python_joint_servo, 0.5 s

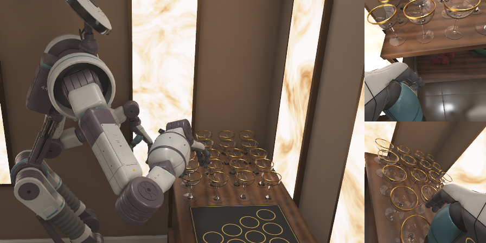R joints 43 60 -39 137 38 -68 35, 514 -182 867, 1 0 -100, 89 46 1, 119, tips 21 -12 152, 30 128 154, 6 128 155. L joints 5 14 4 136 24 -104 23, 365 209 747, -42 -26 -87, -89 -8 46, 119, tips 21 14 152, 30 -130 154, 6 -130 154. Torso joints 467. Base. Camera -86 -1654 1732, 32 87 -38, 94 -33 4
right.servo_j([0.746, 1.056, -0.683, 2.399, 0.655, -1.180, 0.606])
right.gripper.move(0.119)
right.move_thumb(0.021, -0.012, 0.152)
right.move_index(0.030, 0.128, 0.154)
right.move_middle(0.006, 0.128, 0.155)
left.servo_j([0.090, 0.248, 0.063, 2.382, 0.420, -1.811, 0.409])
left.gripper.move(0.119)
left.move_thumb(0.021, 0.014, 0.152)
left.move_index(0.030, -0.130, 0.154)
left.move_middle(0.006, -0.130, 0.154)
torso.move(0.467)
base.move(0.000, 0.000, 0.000)

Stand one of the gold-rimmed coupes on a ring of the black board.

right.servo_j([0.690, 1.032, -0.710, 2.353, 0.579, -1.122, 0.598])
right.gripper.move(0.090)
right.move_thumb(0.022, 0.001, 0.153)
right.move_index(0.030, 0.109, 0.155)
right.move_middle(0.006, 0.113, 0.154)
